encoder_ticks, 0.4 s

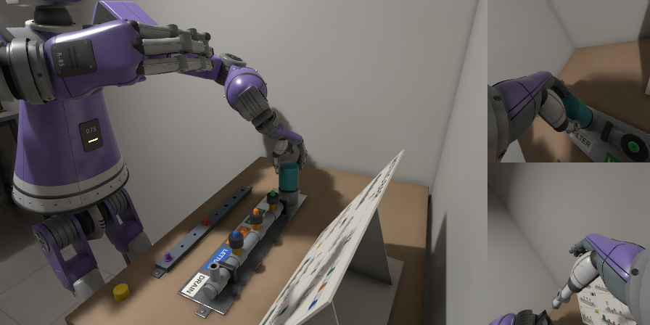R joints 38 57 -9 127 -88 35 -125, 416 -106 1316, 4 97 -24, 95 4 30, 96, tips 15 -12 123, 21 106 124, 4 106 125, -13 107 122. L joints 63 63 -72 117 33 -96 108, 419 323 971, 0 0 -100, -58 -82 0, 52, tips 15 -12 124, 24 -79 125, 7 -79 126, -10 -40 66. Torso joints 529. Base. Camera 712 -427 1356, -46 78 -42, 87 49 -4
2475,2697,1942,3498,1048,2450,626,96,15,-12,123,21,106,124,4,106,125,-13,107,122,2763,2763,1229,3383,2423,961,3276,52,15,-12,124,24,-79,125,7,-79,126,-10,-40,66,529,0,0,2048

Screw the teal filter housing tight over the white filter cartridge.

2475,2696,1941,3498,1047,2450,627,96,15,-12,123,21,106,124,4,106,125,-13,107,122,2754,2814,1221,3408,2409,1075,3168,35,16,-28,122,23,-70,124,6,-71,123,-10,-40,61,529,0,0,2048
